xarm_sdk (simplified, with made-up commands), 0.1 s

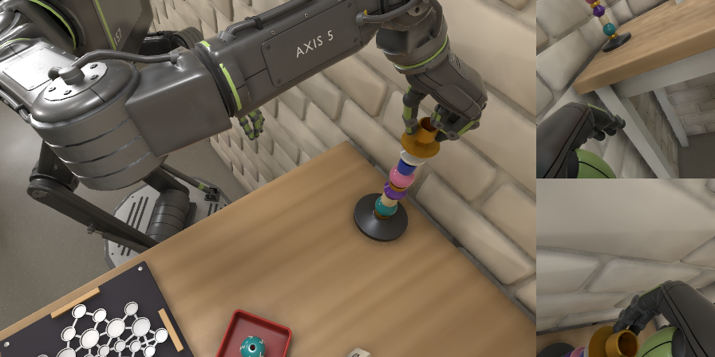R 620 -237 1163, -1 0 -100, 100 -2 -1, 22, tips 14 28 124, 24 64 125, 6 65 124, -10 40 59, -21 40 54. L 288 -7 862, 16 -28 -95, -87 41 -27, 96, tips 15 12 123, 21 -106 124, 4 -106 125, -13 -107 122, -28 -104 102. Base. Camera 434 -613 1553, -6 56 -83, 99 11 1
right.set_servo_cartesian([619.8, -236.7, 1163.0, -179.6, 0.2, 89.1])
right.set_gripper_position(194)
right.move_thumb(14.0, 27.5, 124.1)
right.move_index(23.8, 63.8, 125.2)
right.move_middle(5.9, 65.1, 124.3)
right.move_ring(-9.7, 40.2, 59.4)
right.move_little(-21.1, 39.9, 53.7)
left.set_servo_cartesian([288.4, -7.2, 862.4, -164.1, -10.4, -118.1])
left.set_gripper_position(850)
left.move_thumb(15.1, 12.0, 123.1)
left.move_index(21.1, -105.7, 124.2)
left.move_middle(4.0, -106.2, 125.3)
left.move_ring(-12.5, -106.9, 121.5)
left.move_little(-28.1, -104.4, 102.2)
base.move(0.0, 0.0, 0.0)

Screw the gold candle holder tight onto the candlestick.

right.set_servo_cartesian([620.8, -237.4, 1161.8, -179.9, 0.5, 71.6])
right.set_gripper_position(64)
right.move_thumb(15.0, 34.5, 122.1)
right.move_index(22.8, 59.8, 124.2)
right.move_middle(5.9, 62.1, 123.3)
right.move_ring(-9.8, 40.3, 58.7)
right.move_little(-21.1, 40.9, 53.7)
left.set_servo_cartesian([288.4, -6.9, 862.2, -164.1, -10.4, -118.1])
base.move(-0.1, 0.0, 0.0)
